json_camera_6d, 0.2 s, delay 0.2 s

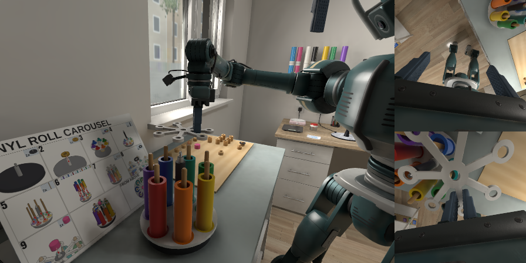R -1 -10 602, -4 96 28, -12 -29 95, 11. L 213 -155 278, -4 96 29, -32 -28 90, 110. Base. Camera 426, 4 -96 -29
{"right": {"position": [-0.001, -0.010, 0.602], "rotation": [-0.993, -0.002, -0.121, -0.115, -0.287, 0.951], "gripper": 0.011}, "left": {"position": [0.213, -0.155, 0.278], "rotation": [-0.947, 0.057, -0.315, -0.318, -0.283, 0.905], "gripper": 0.110}, "base": [0.000, 0.000, 0.000]}

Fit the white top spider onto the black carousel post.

{"right": {"position": [-0.006, 0.008, 0.531], "rotation": [-0.924, 0.068, -0.376, -0.379, -0.279, 0.882], "gripper": 0.000}, "left": {"position": [0.213, -0.155, 0.278], "rotation": [-0.947, 0.057, -0.315, -0.318, -0.284, 0.905], "gripper": 0.110}, "base": [0.000, 0.000, 0.000]}
